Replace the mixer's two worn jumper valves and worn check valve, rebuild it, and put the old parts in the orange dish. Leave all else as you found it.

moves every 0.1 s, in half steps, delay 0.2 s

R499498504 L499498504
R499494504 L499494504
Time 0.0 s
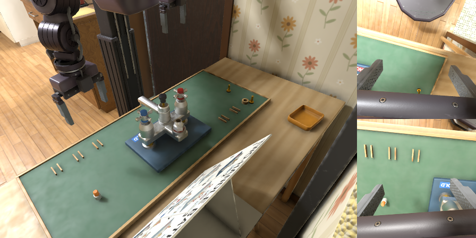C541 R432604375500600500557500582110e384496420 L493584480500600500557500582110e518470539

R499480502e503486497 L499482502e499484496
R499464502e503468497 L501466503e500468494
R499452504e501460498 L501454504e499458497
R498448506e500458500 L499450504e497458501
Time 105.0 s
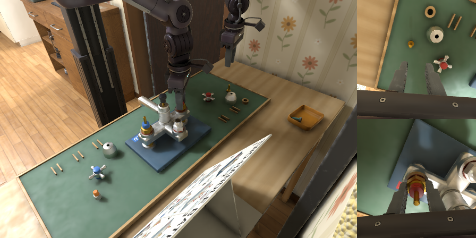C541 R498621401500600500486500401030e439510382 L545609448500600500450500414028e542504514

R496500501500392500500e505502504
R496500501499392502500e506508506
R496500501499392502500e506508506
R496500501500392500500e505504504
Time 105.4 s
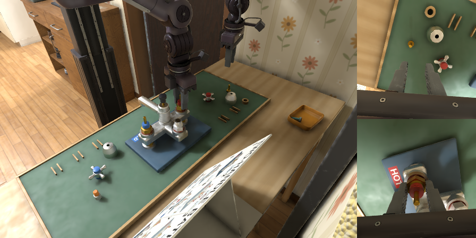C541 R498621402500600500564500423030e439509382 L545610449500600500450500414028e542505514

R497500501500396500512
R497500501500414500500e512486513
R497500501500438500500
R496500501500466500500
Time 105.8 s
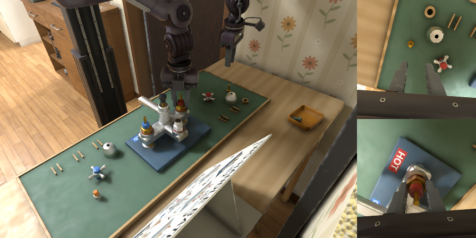C541 R498621402500600500600500493030e439508383 L545609448500600500450500414028e542504514

hold
R498498499
hold
hold
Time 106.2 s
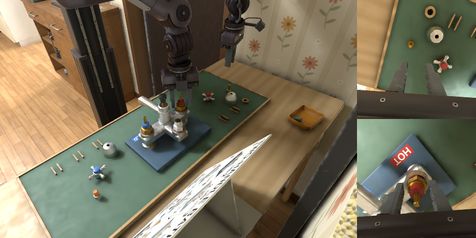C541 R498622402500600500599500515042e440506384 L545610448500600500450500414028e542505514

hold
R497498501500516500500
R497496501500536500500
R496496499500566500500
R496498499500594500500
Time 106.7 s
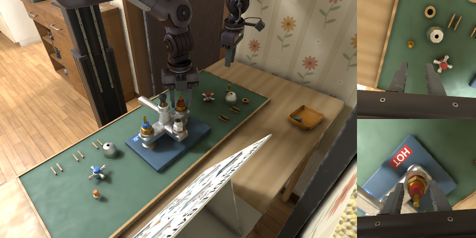C541 R498621402500600500600500505042e440507384 L545609448500600500450500414028e542505514

R496500501500604500500
R496500501500606500500
R497498501498608499500
R497498501498608499500
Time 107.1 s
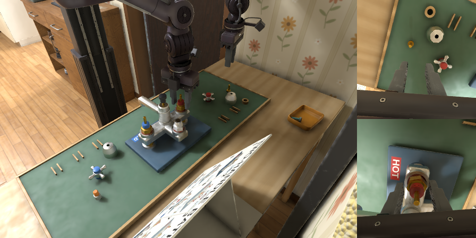C541 R498621402500600500579501439042e437513381 L545609448500600500450500414028e542505514

R497498501500606500500
R496498499500606500500
R496500501500608500500
R496500501500606500500
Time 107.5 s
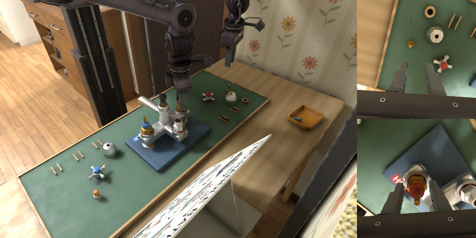C541 R498621402500600500508500400042e435520379 L545609449500600500450500414028e542505514

R496498499498606499500
R497498501498606499500
R497500503500606500500e500512506
R497500501500608500500e502502505
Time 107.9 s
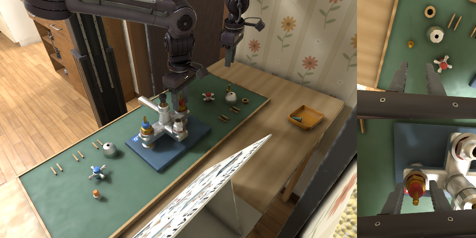C541 R498621401500600500440500420042e432527379 L545609448500600500450500414028e542505514

R498498499500608500500e506502506
R497498501500606500500e503498503
R497498501500606500500e505498504
R496498501500608500500e505498504
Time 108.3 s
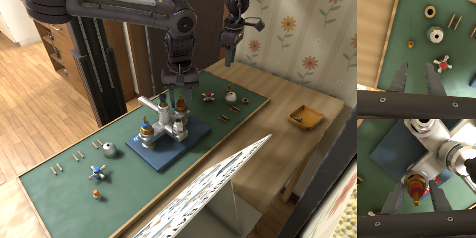C541 R498621401500600500400500500042e432529379 L545609448500600500450500414028e542504514

R496498501500608500500e505498504
R497498501500606500500e504504506
R497498501500606500500e505498504
R497498501500606500500
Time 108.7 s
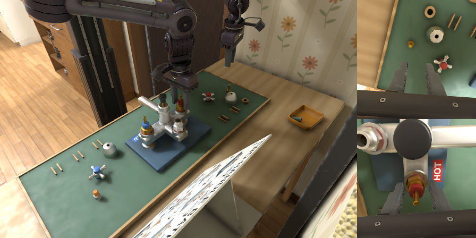C541 R498621402500600500433500574042e432528379 L545609448500600500450500414028e542504514

R498498499500608500500e504504506
R496500501500604500460e505498504
R496498501498586499500
R496498501500562500500e507496505
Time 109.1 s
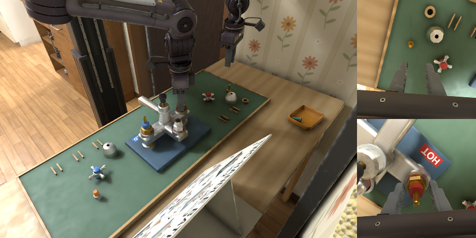C541 R498621402500600500499500600042e432529379 L545609448500600500450500414028e542504514

R496498499500532500500
R498498499500510500500
hold
hold
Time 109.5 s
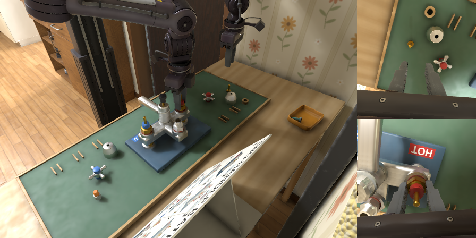C541 R498621402500600500546500589030e432528379 L545609448500600500450500414028e542504514

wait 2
R498498499501452498500
R498498499501406498500e511472500
R497498501500394500500
R497498501500392500500
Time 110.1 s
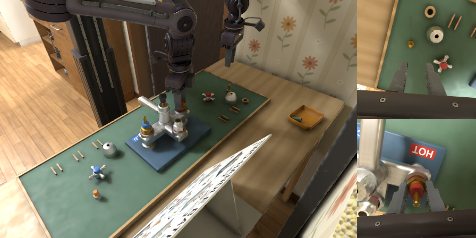C541 R498621402500600500532500595030e432528379 L545609448500600500450500414028e542504513

R499498502501392498500
R499498502501392498500e514466507
R497498501501392498500
R497498501500392500500
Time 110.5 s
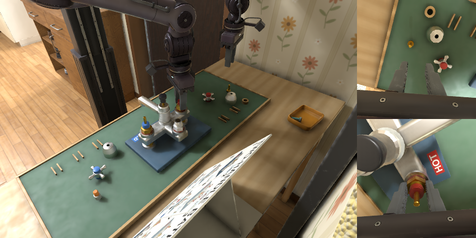C541 R498621401499600500452500588030e434521379 L545609448500600500449500414028e542505514

R497498503500392500500
R497498503500392500500e513464517
R497498503500392500500e516474516
R497498503500392500500e506494508
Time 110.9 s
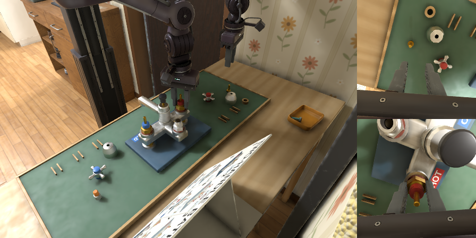C541 R498621401500600500403500523030e437513381 L545610448500600500450500414028e542505514

R497498503500392500500e504500506
R495498502500392500500e503502503
R495498502500392500500e504506501
R495498502502392501500e501504503
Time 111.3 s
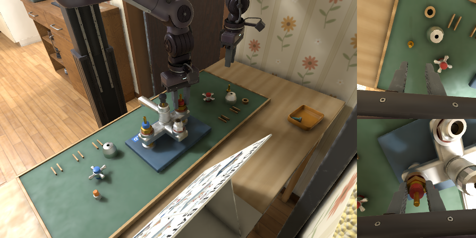C541 R498621401500600500412500452030e439509382 L545610448500600500450500414028e542504514

R495498502502392501500e503504503
R495498502500392500500e501504503
R495498502500392500500e501504503
R496498501502392501500e503504503
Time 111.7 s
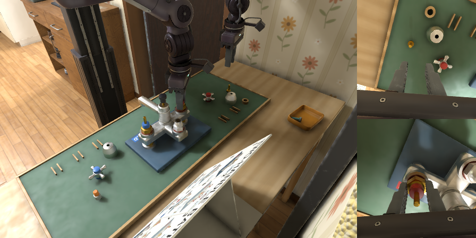C541 R498621401500600500487500401030e439509382 L545609448500600500450500414028e542504514

R496498501502392501500e503504503
R496498501500392500500e501504503
R496498501500394500500e502508501
R496500501500396500512
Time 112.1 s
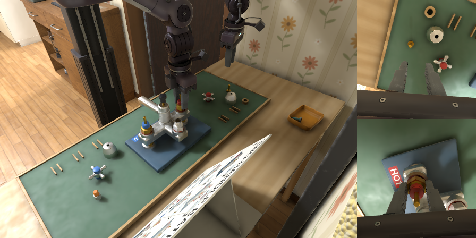C541 R498621402500600500565500424030e439509382 L545609448500600500450500414028e542504514

R496500499500414500500e504500506
R496500499500438500500
R496500499500466500500
hold
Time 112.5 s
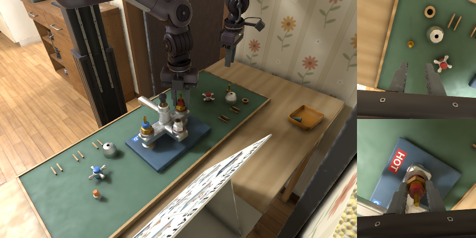C541 R498621402500600500599500483030e439509382 L545609448500600500450500414028e542504514

R498498499
hold
hold
R497498501500500500500
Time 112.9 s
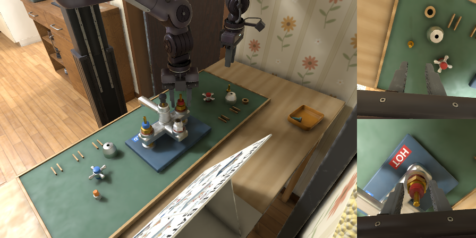C541 R498621402500600500600500504042e439508382 L545610448500600500449500414028e542504514

hold
hold
R496498501500546500500
R496498501500592500500
R496498499500608500500
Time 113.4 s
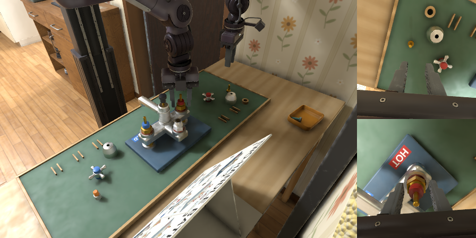C541 R498621402500600500600500504042e439508383 L545609448500600500450500414028e542504514

R496500501500608500500
R497500501500608500500
R497498501500608500500
R497498501498608499500
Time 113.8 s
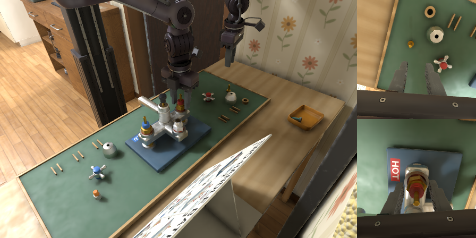C541 R498621401500600500575500433042e436515380 L545609448500600500450500414028e542504514

R496500501498608499500
R496498501500608500500
R498498499500608500500
R498500499500608500500
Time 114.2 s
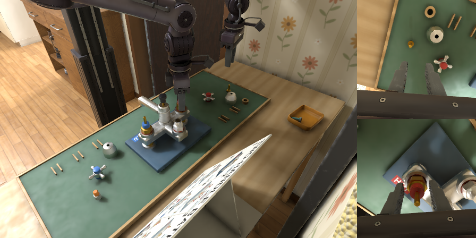C541 R498621402500600500501500400042e434523379 L545609448500600500450500414028e542504514

R496500501500608500500e498520506
R496498501498608499500e501510504
R497498501498608499500e501498503
R497498503500608500500e505494504
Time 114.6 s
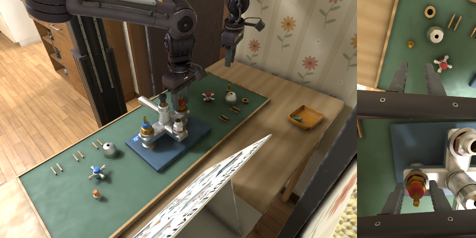C541 R498621401499600500426500433042e432529379 L545609448500600500450500414028e542504514

R497498501500608500500e504500506
R497498501500608500500e503498503
R497498501500608500500e501500503
R498498499500608500500e504504506
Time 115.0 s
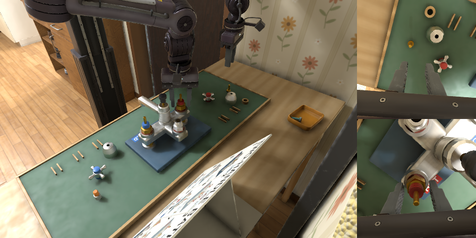C541 R498621402500600500400500510042e432529379 L545609448500600500450500414028e542504514

R496498501500608500500e503498503
R496498501500608500500
R497498501500608500500e504502506
R496500501500608500500e505498504
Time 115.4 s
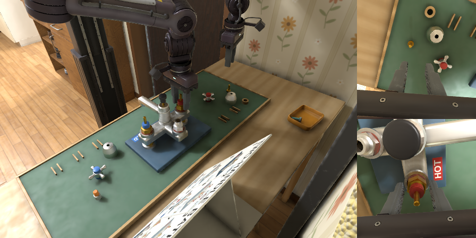C541 R498621402500600500440500580042e432528379 L545609448500600500450500414028e542504514

R498498499498604499460e505498504
R496500501500586500500
R497498501500562500500e505494504
R496498499500532500500
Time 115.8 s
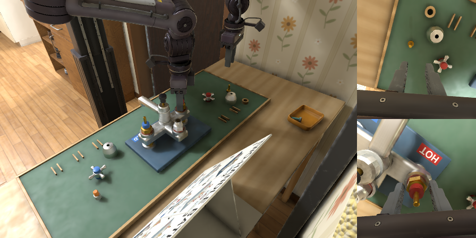C541 R498621402500600500519500598042e432529379 L545610449500600500449500414028e542504514

R498496499500510500500
hold
hold
R497498501
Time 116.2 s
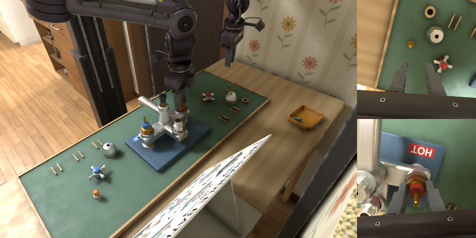C541 R498621402500600500547500589030e432528379 L545609448500600500450500414028e542504514

hold
hold
R497498501500452500500
R497498501500406500500e510470501
R497498501501394498500
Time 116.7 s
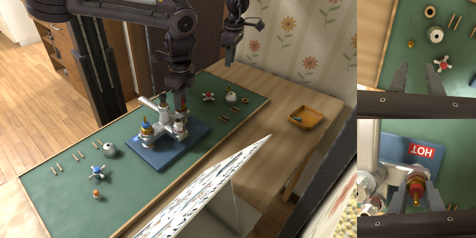C541 R498621402500600500542500591030e432528379 L545609448500600500449500414028e542504514

R497498501500394500500
R497498501500392500500
R497498501500392500500e516466510
R497498501500392500500
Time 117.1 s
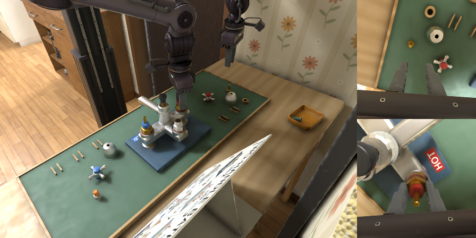C541 R498621401500600500462500593030e434522379 L545609448500600500450500414028e542504514

R497498501500392500500
R497498501500392500500
R497498501500392500500e517464517
R497498501500392500500e514476514
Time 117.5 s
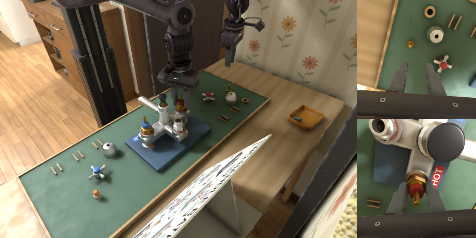C541 R498621401500600500410500544030e437515380 L545609448500600500449500414028e542504513

R497498501500392500500e504496506
R497498501502392501500e502500505
R496498501500392500500e503500503
R496498501500392500500e504506501
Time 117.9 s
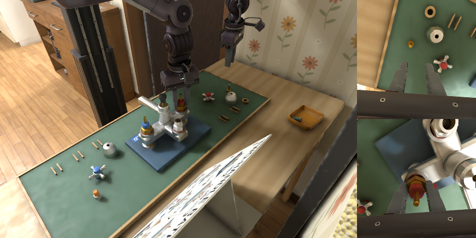C541 R498621401500600500412500453030e439510382 L545609448500600500450500414028e542504514

R496500501500392500500e504508501
R496500501500392500500e503506503
R496500501500392500500e505504504
R496500501500392500500e502500505
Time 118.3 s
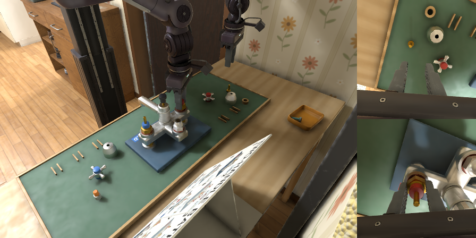C541 R498621401500600500466500406030e438510382 L545610449500600500450500414028e542504514

R496500501500392500500e503504503
R496500501500392500500e505504504
R496500501500392500500e507504505
R496500501500392500500e503506503
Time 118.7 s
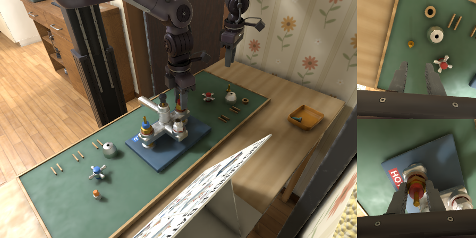C541 R498621402500600500556500417030e439509382 L545609448500600500450500414028e542505514

R496500501500396500512e505504504
R496500501500414500500
R497500501500438500500
R498498499500466500500
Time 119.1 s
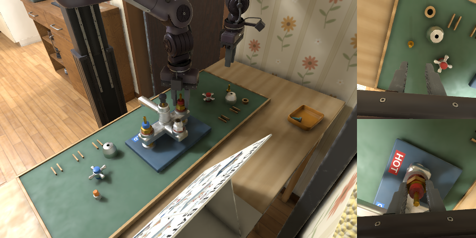C541 R498621402500600500598500482030e439509382 L545609448500600500450500414028e542504513

hold
hold
hold
hold
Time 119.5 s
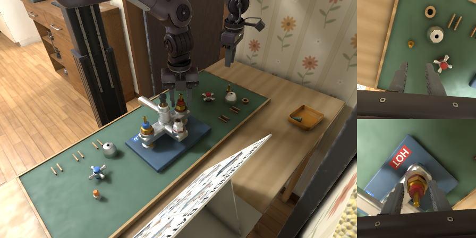C541 R498621402500600500600500504042e440507383 L545609448500600500450500414028e542504513

R497500501500546500500
R497500501500592500500
R496498501500606500500
R496498499498606499500
R497500501498608499500
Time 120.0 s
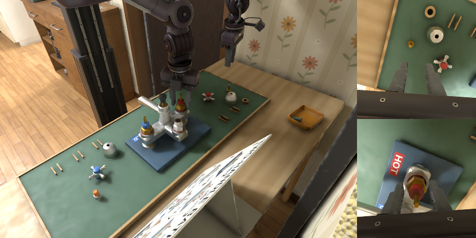C541 R498621402500600500591500460042e438510382 L545609449500600500450500414028e542504513

R497498501500608500500
R497498501500606500500
R496498499500608500500
R496500501500608500500
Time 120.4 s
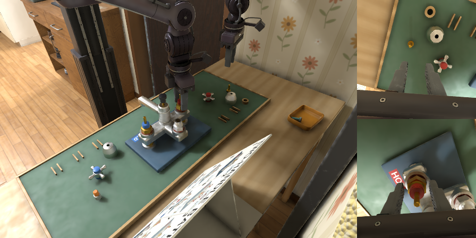C541 R498621402500600500532500405042e436518379 L545609448500600500450500414028e542504513

R497500501500606500500
R497498501498606499500
R497498501498608499500
R496500501500608500500e499514504
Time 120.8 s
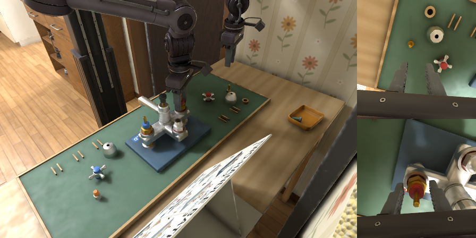C541 R498621402500600500451500413042e433525379 L545609448500600500450500414028e542504513

R496500501500606500500e503504503
R497498501500606500500e501500503
R497498501500608500500e504502506
R497498501500608500500e504500506
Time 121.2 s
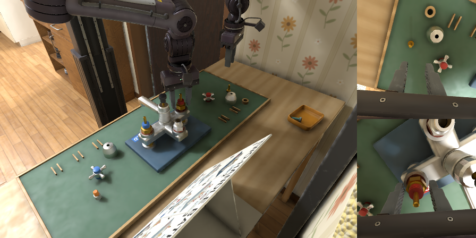C541 R498621402500600500403500477042e432529379 L545610448500600500450500414028e542504514

R497498501500606500500e505498504
R497498501500606500500e505496504
R497498501500604500460e502504505
R496498501500586500500
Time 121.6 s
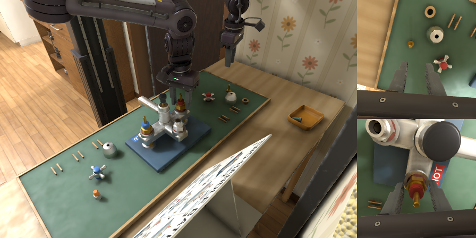C541 R498621402500600500417500556042e432529379 L545610449500600500449500414028e542504514

R496500501500562500500e507498505
R496498499500534500500
hold
hold
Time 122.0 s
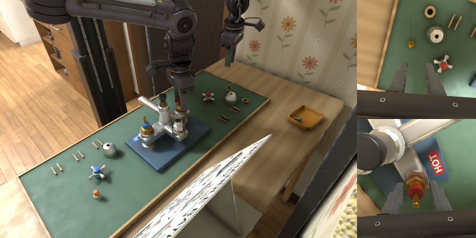C541 R498622402500600500459500591042e432529379 L545610448500600500450500414028e542504513

hold
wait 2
R496496501500484500500
R496494501500464500500
R497494501500436500500e511476504
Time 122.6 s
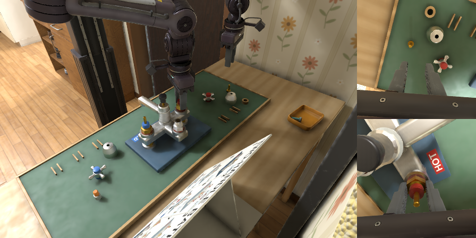C541 R498621402500600500463500593030e432529379 L545609448500600500450500414028e542504514

R497494501500410500500
R497494501500398500500
R497494501500396500500
R497494501500396500500
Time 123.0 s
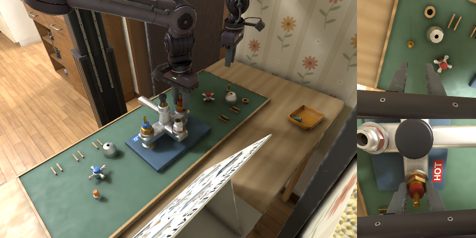C541 R498621402500600500419500558030e433524379 L545609448500600500450500414028e542504514

R497494501500396500500e516466510
R497494501500398500500
R497494501500398500500
R497494501500398500500
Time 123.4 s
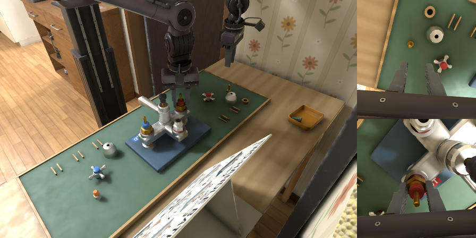C541 R498621402500600500402500482030e435518379 L545609448500600500449500414028e542504513

R497494501500396500500
R496494501500396500500
R496494501500398500500e504490506
R496494501500398500500e504502501
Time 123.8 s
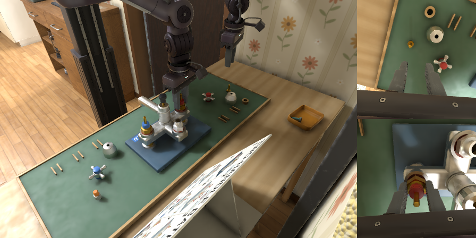C541 R498621402500600500445500417030e438511381 L545610448500600500449500414028e542504513

R497494501500398500500e504498506
R497496501500396500500e506500506
R497496501500400500500e505504504
R497496501500420500500e505502504
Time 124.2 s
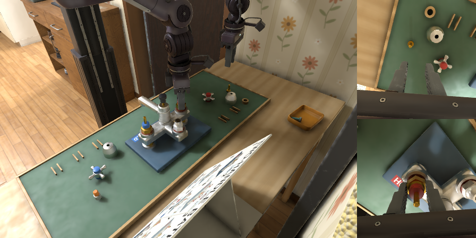C541 R498621402500600500521500402030e439509382 L545609448500600500450500414028e542504514

R496496501500440500500e501500503
R496498501500468500500
hold
hold
